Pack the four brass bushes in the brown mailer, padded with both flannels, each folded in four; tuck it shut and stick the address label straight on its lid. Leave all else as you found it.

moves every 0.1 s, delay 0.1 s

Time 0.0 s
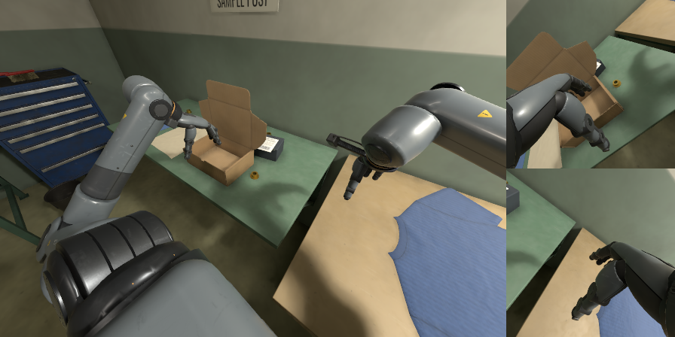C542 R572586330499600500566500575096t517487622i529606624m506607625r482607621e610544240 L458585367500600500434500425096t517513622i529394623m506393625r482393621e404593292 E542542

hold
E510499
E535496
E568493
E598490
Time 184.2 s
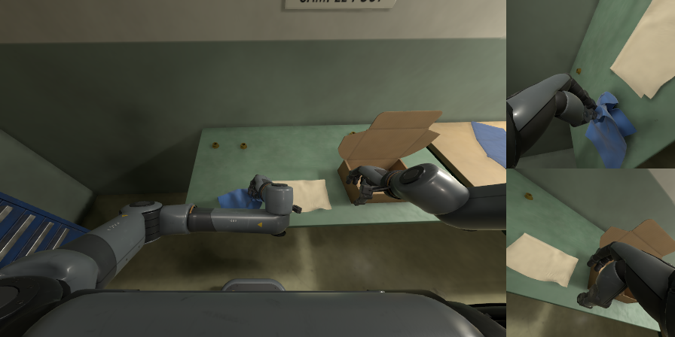C552 R583618319500600501516500599060t517509623i527585625m506586624r484585621e602497248 L505649331459591503494501400000t515460623i524450625m506454624r487453621e434605287 E500552

Lt504488494i500503497m500492501r499492500
Lt502511500i502484500m500480501r498481502
Lt502519501i502479500m500476501r498478501
Lt503524501i502479499m500481500r499485500
Lt501514501i501488500m500489500r499492499
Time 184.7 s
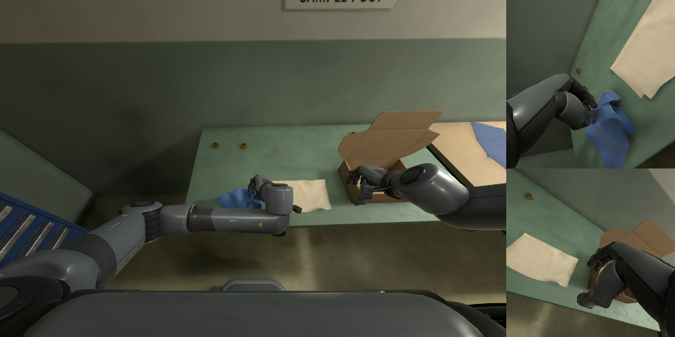C552 R583618319500600500516500599060t517509623i527585625m506586624r484585621e602497248 L505649331459591503494501400013t516467623i525438625m506438625r486436622e434605287 E500552

Lt500505500i500496500r500496499
Lt499500500
Lr500498500
Lt500499500
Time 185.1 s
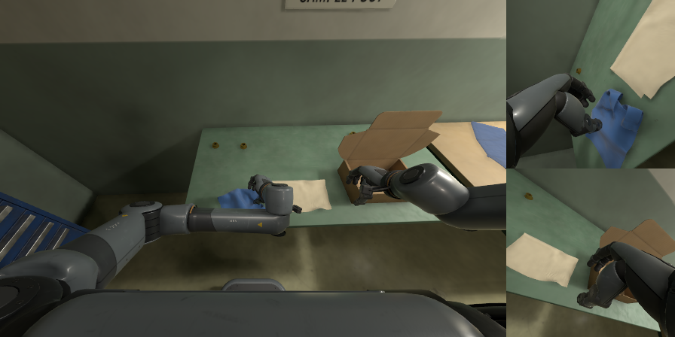C552 R583618319500600501516500599060t517509623i527585625m506586624r484585621e602497248 L505649331459591503494501400037t517480624i526427625m506427625r485427621e434605287 E500552

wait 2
L495491500499500496500e490497501
L489483499499500493500e480496499
L482483498499500492500e473496494
L477487497498501492500
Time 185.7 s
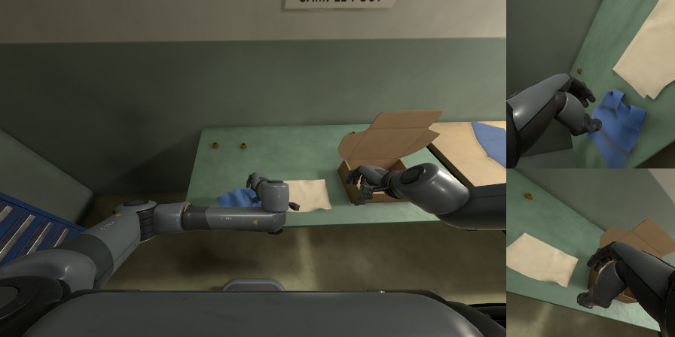C552 R583618319500600500516500599060t517509623i527585625m506586624r484585621e601497248 L503645331464593502494500400036t517480624i526427625m506427625r485427621e429604287 E500552

L472493496498503492500
L468497496499504493500
L463499497499504493500
L461501497499503492500
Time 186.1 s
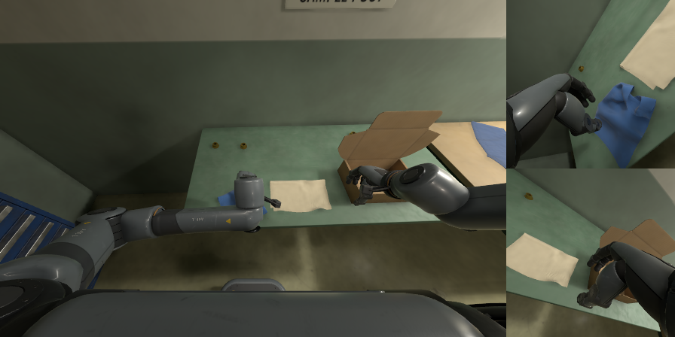C552 R583618319500600500516500599060t517509623i527585625m506586624r484585621e602497248 L492642329476597502490499401036t517480624i526427625m506427625r485427621e413602280 E500552

L461501496499504492500e454478471
L461501496498504493500e457473470
L463501496498504493500e463471470
L466501497499503493500e468470470
